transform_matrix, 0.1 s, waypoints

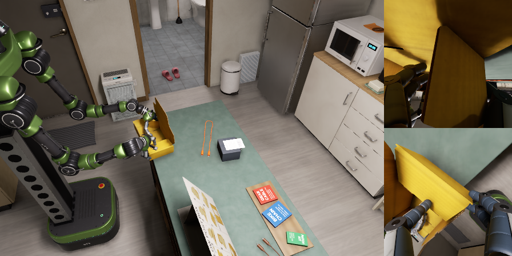R 602 -178 908, 25 31 -92, -60 -69 -40, 67, tips 0 -40 145, 12 47 147, -12 41 146. L 654 7 865, 23 -74 -63, 96 29 0, 75, tips 0 48 145, 12 -47 145, -12 -42 146. Base. Camera 598 -1238 2064, 17 70 -69, 97 -25 -2
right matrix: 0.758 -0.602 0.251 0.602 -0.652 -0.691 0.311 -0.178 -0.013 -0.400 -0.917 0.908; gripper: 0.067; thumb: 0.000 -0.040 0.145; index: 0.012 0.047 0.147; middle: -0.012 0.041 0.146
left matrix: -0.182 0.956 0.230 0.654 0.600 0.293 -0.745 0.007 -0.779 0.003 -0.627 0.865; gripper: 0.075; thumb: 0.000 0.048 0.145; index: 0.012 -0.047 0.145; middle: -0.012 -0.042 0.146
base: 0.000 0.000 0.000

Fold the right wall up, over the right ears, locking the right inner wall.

right matrix: 0.750 -0.611 0.252 0.603 -0.661 -0.686 0.305 -0.178 -0.014 -0.396 -0.918 0.908; gripper: 0.048; thumb: 0.000 -0.031 0.144; index: 0.012 0.037 0.146; middle: -0.012 0.034 0.146
left matrix: -0.156 0.960 0.234 0.651 0.630 0.279 -0.725 0.006 -0.761 0.034 -0.648 0.849; gripper: 0.060; thumb: 0.000 0.044 0.145; index: 0.012 -0.040 0.146; middle: -0.012 -0.041 0.146
